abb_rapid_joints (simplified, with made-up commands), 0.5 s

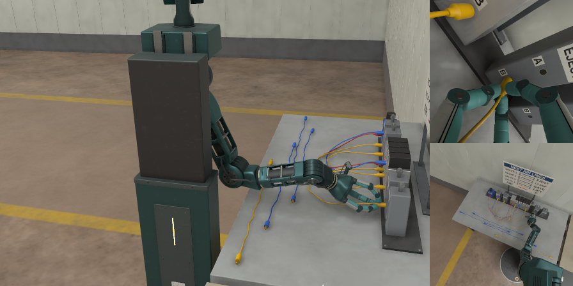R joints 95 17 90 39 -71 33, 105 -590 47, 0 -91 -41, -86 -20 46, 6, tips 0 -9 151, 13 8 152, -9 5 151. Torso joints 663. Base. Camera -1319 -496 874, 87 27 -40, 28 -96 -4
MoveAbsJ [95.1,17.2,89.6,39.5,-71.3,33.4], v10, fine, tool0;
g_MoveTo 6.4;
Set_thumb [0.0,-9.4,151.4];
Set_index [13.1,7.5,152.1];
Set_middle [-8.6,5.0,151.1];
Set_torso [662.7];
Set_base [0.0,0.0,0.0];

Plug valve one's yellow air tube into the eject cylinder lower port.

MoveAbsJ [95.1,17.1,89.7,39.4,-71.3,33.5], v10, fine, tool0;
g_MoveTo 0.0;
Set_thumb [0.0,-11.4,149.5];
Set_index [9.1,4.6,148.1];
Set_middle [-7.6,5.0,148.1];
